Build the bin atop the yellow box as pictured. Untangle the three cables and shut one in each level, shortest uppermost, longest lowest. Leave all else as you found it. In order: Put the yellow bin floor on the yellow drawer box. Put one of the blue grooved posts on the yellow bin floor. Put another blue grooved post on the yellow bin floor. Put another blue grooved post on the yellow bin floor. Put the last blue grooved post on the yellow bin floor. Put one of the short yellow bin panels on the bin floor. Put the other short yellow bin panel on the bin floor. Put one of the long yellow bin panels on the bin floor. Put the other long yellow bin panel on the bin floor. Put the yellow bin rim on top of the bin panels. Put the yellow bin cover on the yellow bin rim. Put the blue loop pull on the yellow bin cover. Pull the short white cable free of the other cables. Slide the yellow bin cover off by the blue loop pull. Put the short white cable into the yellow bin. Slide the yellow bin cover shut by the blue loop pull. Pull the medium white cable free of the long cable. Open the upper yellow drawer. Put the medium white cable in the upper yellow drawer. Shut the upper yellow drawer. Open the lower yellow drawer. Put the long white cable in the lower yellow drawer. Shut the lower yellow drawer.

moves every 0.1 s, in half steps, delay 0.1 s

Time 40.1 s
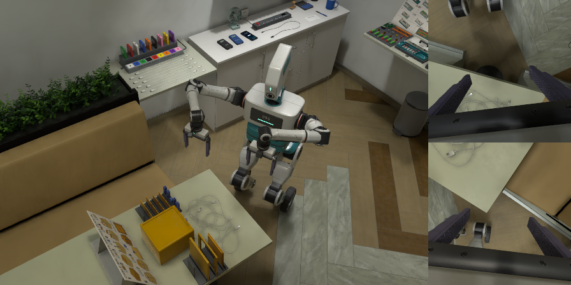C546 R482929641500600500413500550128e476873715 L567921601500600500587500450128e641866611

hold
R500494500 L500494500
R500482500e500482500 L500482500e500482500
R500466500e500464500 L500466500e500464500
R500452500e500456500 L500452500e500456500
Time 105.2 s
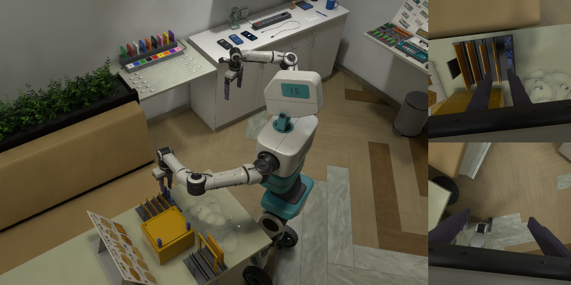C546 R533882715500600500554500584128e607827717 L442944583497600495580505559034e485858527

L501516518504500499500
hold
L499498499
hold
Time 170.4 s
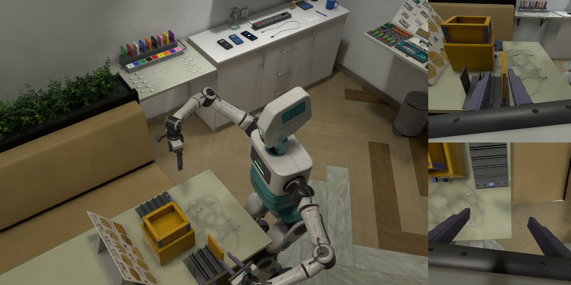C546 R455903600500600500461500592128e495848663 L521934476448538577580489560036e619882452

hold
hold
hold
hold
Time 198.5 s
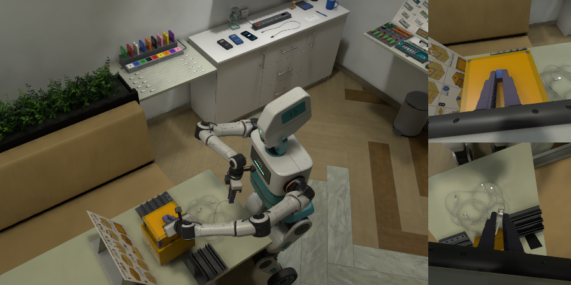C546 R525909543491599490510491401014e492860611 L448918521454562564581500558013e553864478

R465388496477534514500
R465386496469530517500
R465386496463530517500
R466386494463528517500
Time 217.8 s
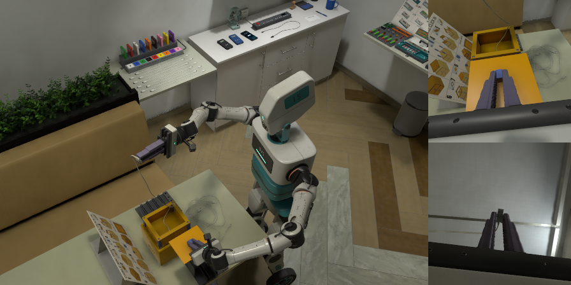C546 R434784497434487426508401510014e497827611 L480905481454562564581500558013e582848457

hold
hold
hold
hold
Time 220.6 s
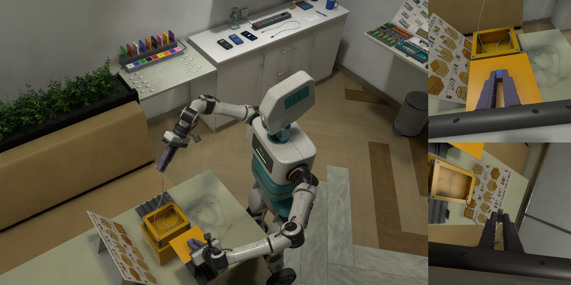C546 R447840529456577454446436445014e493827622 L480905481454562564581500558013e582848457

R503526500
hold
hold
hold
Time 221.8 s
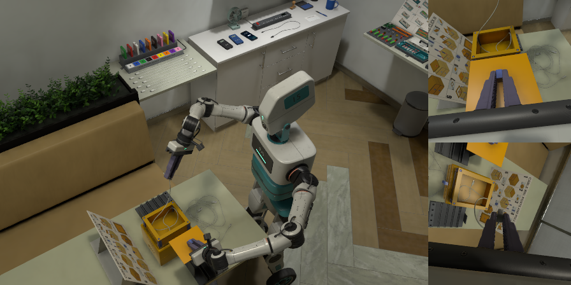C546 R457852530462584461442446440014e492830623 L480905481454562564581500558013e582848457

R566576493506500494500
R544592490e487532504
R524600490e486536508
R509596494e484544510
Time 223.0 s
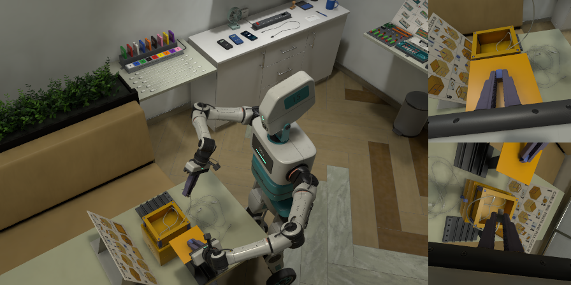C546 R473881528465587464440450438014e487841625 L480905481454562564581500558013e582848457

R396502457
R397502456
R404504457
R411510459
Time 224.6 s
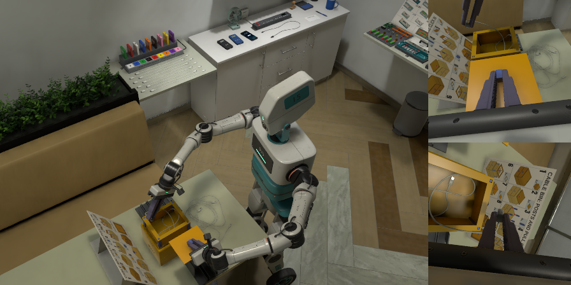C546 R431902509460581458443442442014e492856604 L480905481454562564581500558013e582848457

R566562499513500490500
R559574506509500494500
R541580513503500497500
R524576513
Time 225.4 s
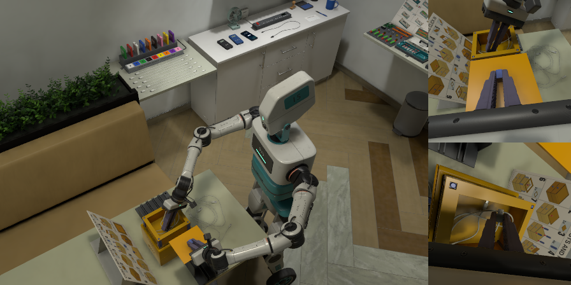C546 R447930511465587464440450438014e490868608 L480905481454562564581500558013e582848457

hold
R500498500
hold
R500500500500500500516
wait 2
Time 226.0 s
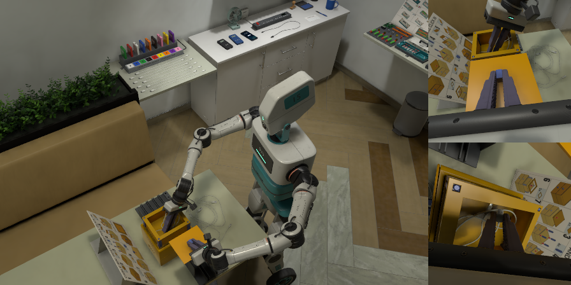C546 R448933512465587464440450438014e491869608 L480905481454562564581500558013e582848457

hold
hold
hold
R503494503
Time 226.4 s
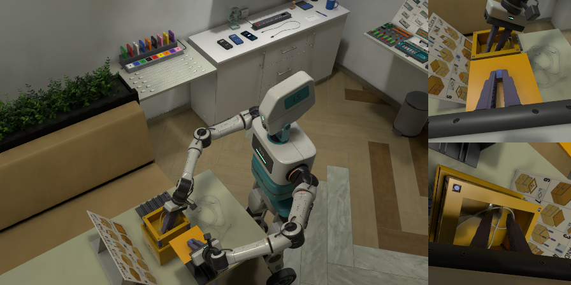C546 R448933512465587464440450438030e491869608 L480905481454562564581500558013e582848457

R510470513
R520446523
R524438527
R523440526501498501540
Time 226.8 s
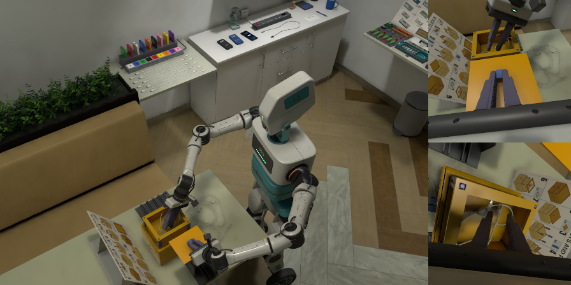C546 R450927514465586464440450438030e489866612 L480905481454562564581500558013e582848457

R518448521507486504540
R514456517514474509540
R510464513520462514540
R506470511521456518540
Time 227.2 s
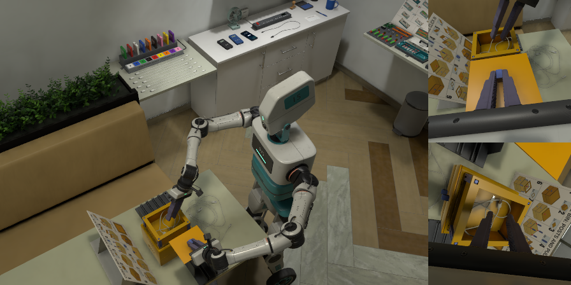C546 R454915519465587465449451430030e487859617 L480905481454562564581500558013e582848457

R504472510523454520540
R504470513523452520540e501464504
R506470511524452518527e503466503
R503470511524454521500
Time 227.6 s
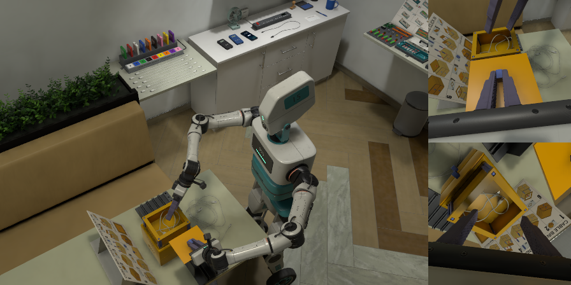C546 R455909521464587467484459410106e487853618 L480905481454562564581500558013e582848457

R503470508523454520500
R503470511524452518500
R504470510524452518500
R504470510523454520500
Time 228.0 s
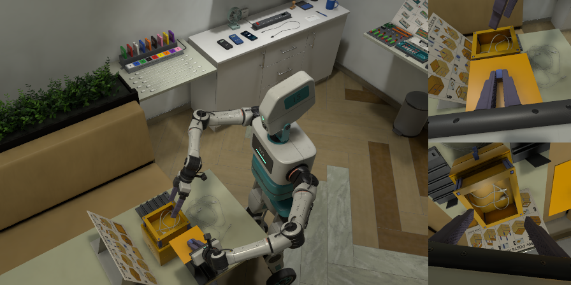C546 R456902524462588470522477405112e487847619 L480905481454562564581500558013e582848457

R504472510523454520500
R503474508521458518500
R501484504514474511500
hold
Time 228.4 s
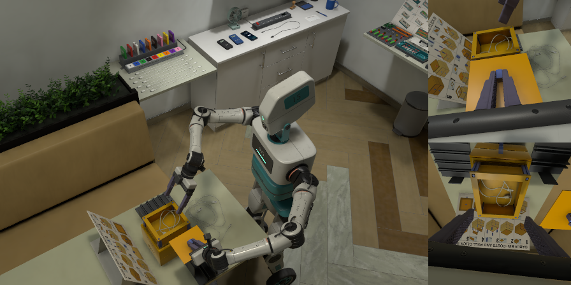C546 R457896526460587471555498416112e488843620 L480905481454562564581500558013e582848457

hold
R504504504499500499516 L496500504
R527524527500500497500 L473500532
R551544551501502496500 L449504565
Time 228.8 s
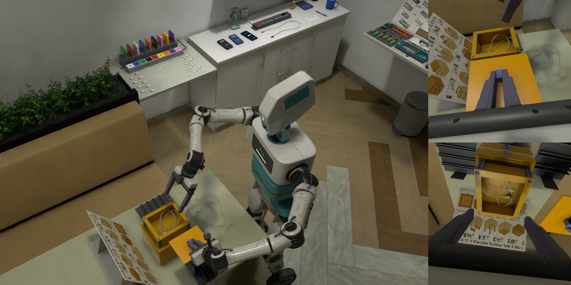C546 R457895526460587471558500419112e488842621 L480905481454562564581500558013e581848457

R562556563503502494500 L436504583e446494525
R566556564504502493500 L435502582e445494529
R568556563506502494500 L436504577e443496534
R566556561506502494500 L437506579e442498538
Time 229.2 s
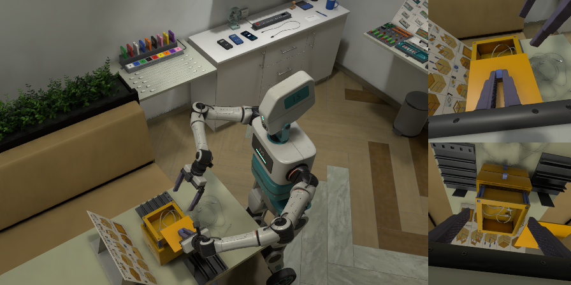C546 R469906538462588473557499418128e485845631 L467906497455562564582500558013e570847463

R565556563504500493500 L436504580
R566556564504500493500 L439504578
R565556563504502493500 L447512566
R562552557506502494500e497514523 L459522549
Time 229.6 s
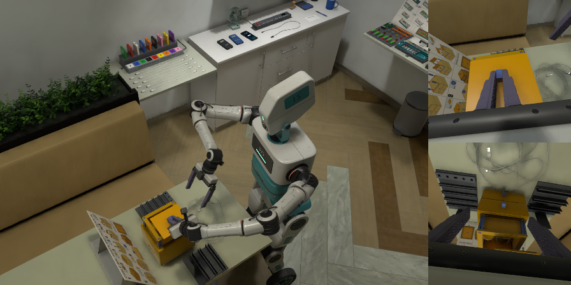C546 R484918552465591476557500418128e484849639 L454907514455562564582500558013e557848472

R538532536 L477530525
R513510510501500499500 L493534507
L500530500
L501522499
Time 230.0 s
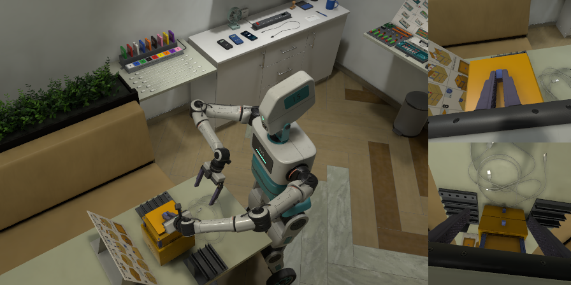C546 R492925560467592478556500417128e484852642 L448913521454562564581500558013e551852477

hold
hold
R500498500 L500500500
hold
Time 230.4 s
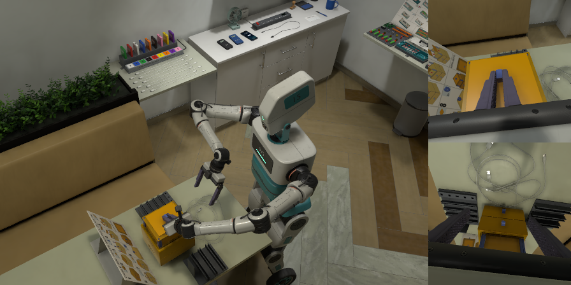C546 R492925560468592478556500417128e484851642 L448916521454562564581500558013e551854477

hold
L500502500
L500506500
L500510500
L500512500
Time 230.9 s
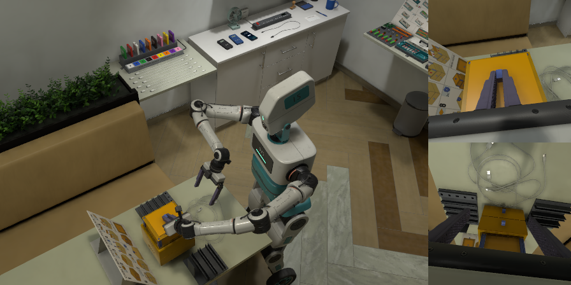C546 R492925560468592478556500417128e484851642 L448917521454561564581500558013e551854477

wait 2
L500514500
hold
L500512500
hold
L501512499
hold
L499510499
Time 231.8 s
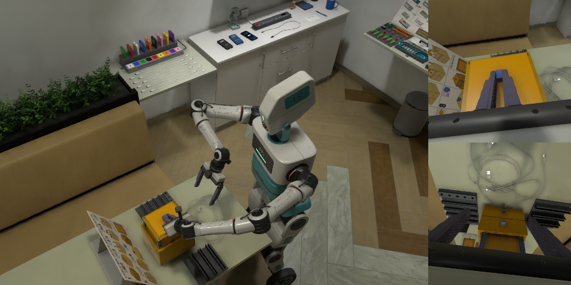C546 R493925560468592478556500417128e484851642 L448917521454561565581500558013e551855477

hold
L497512500
L501510501
hold
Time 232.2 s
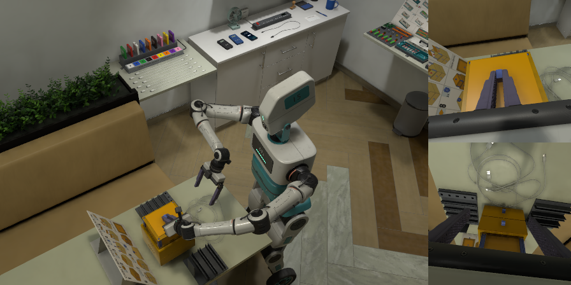C546 R493925560468592478556500417128e484851642 L448917521454560565582500558013e551856477

L503510500
L503512500
hold
L503514500499500499500
L501514501500500500500
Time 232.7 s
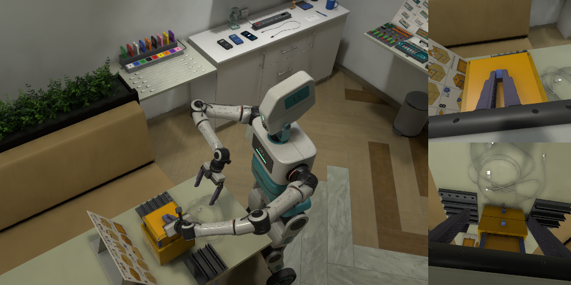C546 R493925560468592478556500417128e484851642 L448917521453560565581500558013e551856476

L501514501500500500500
L501512501500500500500
L500512503501500501500
hold
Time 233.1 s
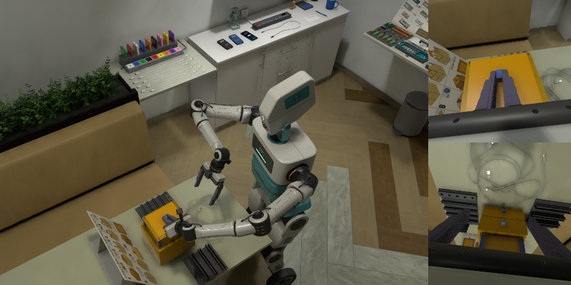C546 R493925560468592478556500417128e484851642 L448917521452558566581501558013e552858475

L500512503499500501500
L501512501
hold
L501510501
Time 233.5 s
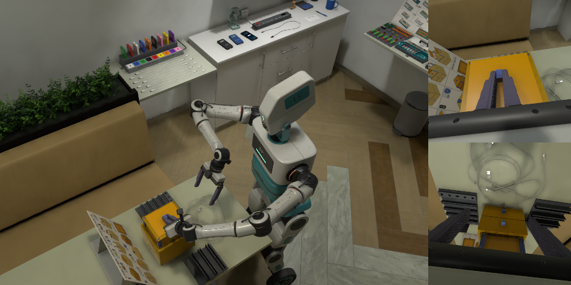C546 R493925560468592478556500417128e484851642 L448917521452557566581501558013e552857475

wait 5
L503510500
L500510500
hold
L499510501
hold
L499510504
hold
L501510504
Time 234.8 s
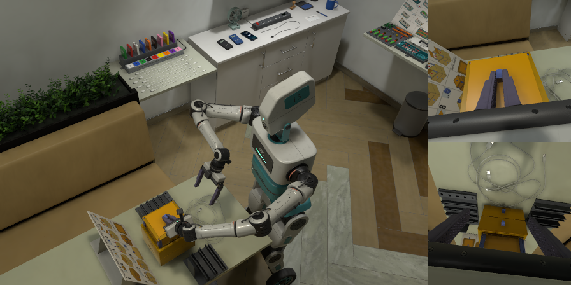C546 R493925560468592478556500417128e484851642 L448917521452557566581501558013e552858475

L503510503
hold
L506510503
hold
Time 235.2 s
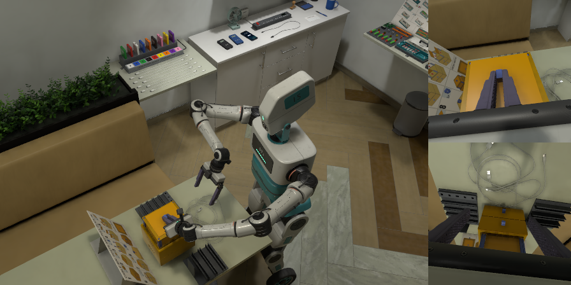C546 R492925560468592478556500417128e484851642 L448917521451557566581501559013e553857475

L504510499
L503510497
L503512497
L501512496
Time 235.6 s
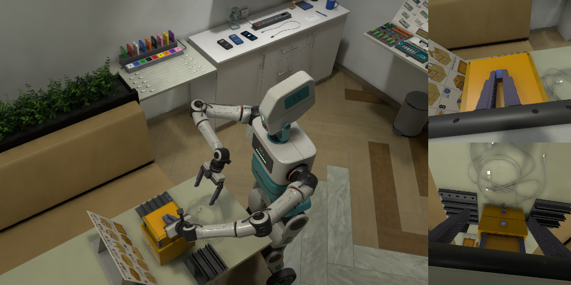C546 R492925560468592478556500417128e484851642 L448917521451557566581501559013e553857475

L500510494
L499510496
L497512497
L496510499
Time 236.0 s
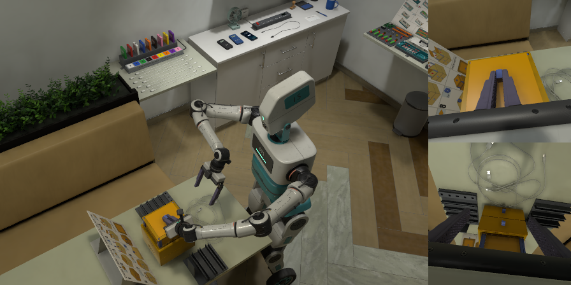C546 R493925560468592478556500417128e484851642 L448917520452557566581501558013e552858475

L494510500
L493510501
L496510504
L497510506
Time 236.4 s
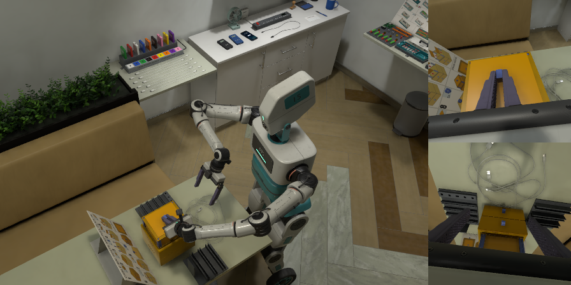C546 R493925560468592478556500417128e484851642 L447917520452557566581501558013e552858476

L500510508
L503510508
L504510507
L506512506
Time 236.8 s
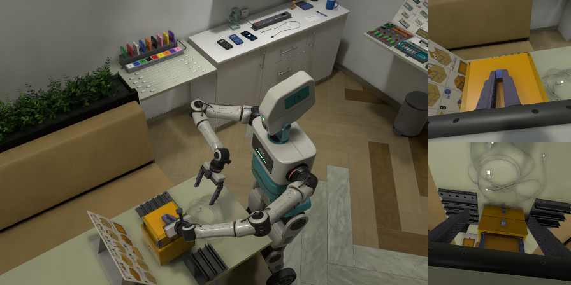C546 R492925560468592478556500417128e484851642 L447917521451557566581501559013e552858476

hold
L508510503
L510510504
L508512503
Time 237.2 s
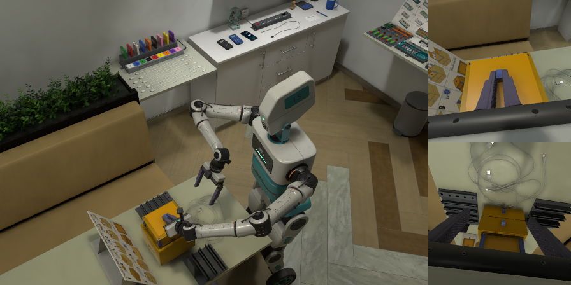C546 R492925560468592478556500417128e484851642 L448917522451557566581501559013e552857475

L507512499
L508512497
hold
L508510497
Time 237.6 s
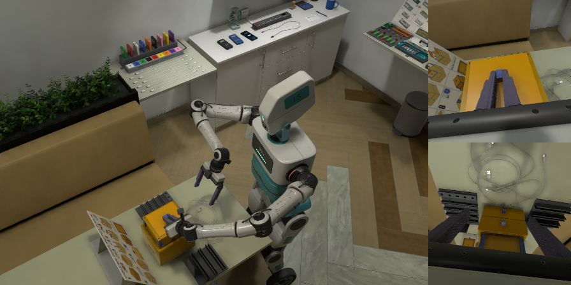C546 R492925560468592478556500417128e484851642 L448917521451557566581501559013e553857474

L506512497
L506512497
L504510501500500500500
hold
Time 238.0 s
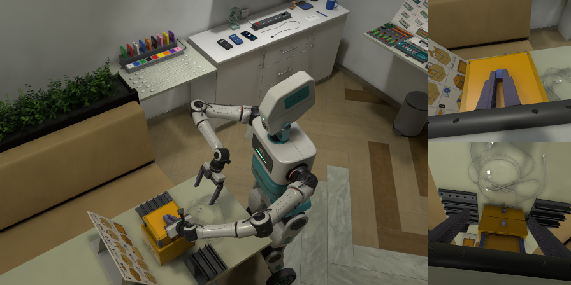C546 R492925560468592478556500417128e484851642 L449917521451557566581501559013e553857474

L501510501500498500500
hold
hold
L501510501
L501512501499500499500
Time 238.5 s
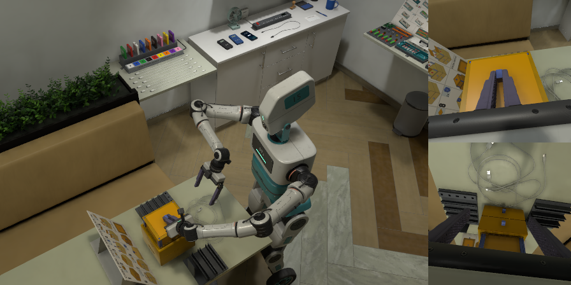C546 R493925560468592478556500417128e484851642 L448918521451558565580501559013e553857474

hold
L503512500497500500500
L503510500497500500500
L501510499497502497500
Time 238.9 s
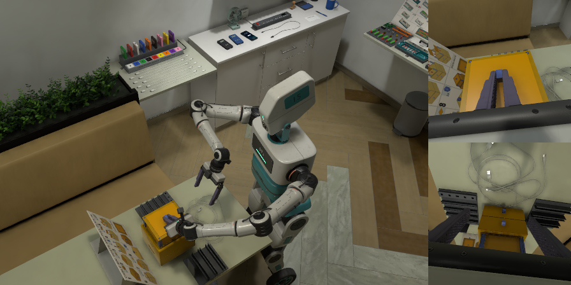C546 R492925560468592478556500417128e484851642 L448918521451559564581502559013e553856474

L501512499497502497500
L501512499496500499500
hold
L499500499500500500500
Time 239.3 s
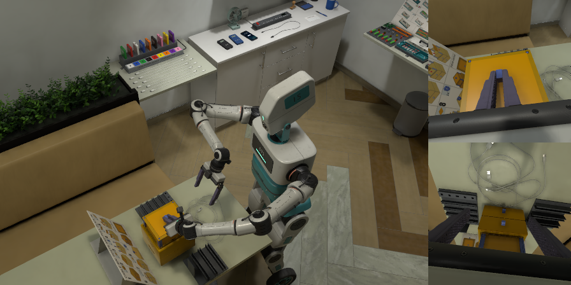C546 R493925560468592478556500417128e484851642 L448918521452561563581502559013e552856475

hold
hold
hold
hold
R523538486500520486460 L500502500500500500525
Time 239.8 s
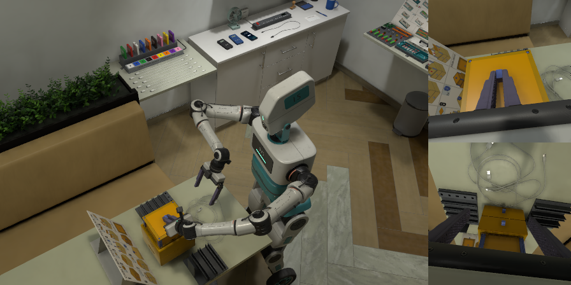C546 R492925560468592478556500417128e484851642 L448918521452561564581502559013e552856475

R545576472502540473460
R555590468504546470460
R555588468503548472500
R554588469504548473460
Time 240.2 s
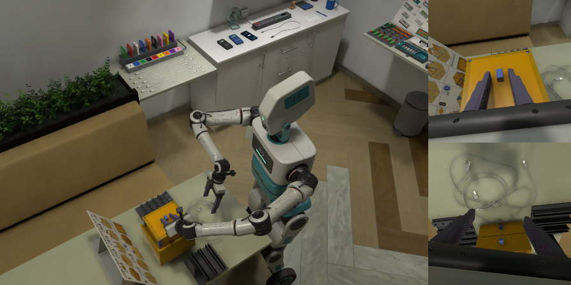C546 R502940554480597487530494405096e484860632 L448918521452561564581501559038e552856475

R554586469507548473460e519560439
R555586468510548476460 L500500500
R551580469510546479460
R533550482506528486460
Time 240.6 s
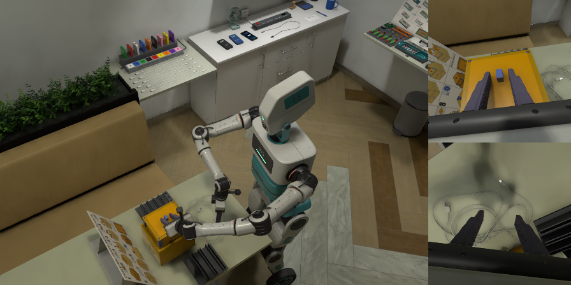C546 R513959547496600499493498400058e488874618 L448918521452561563581502559038e552856475

R509516494501508496472 L501496499
L511472486
R499498501499500501500 L527454473499504499462
L551468483490518493500
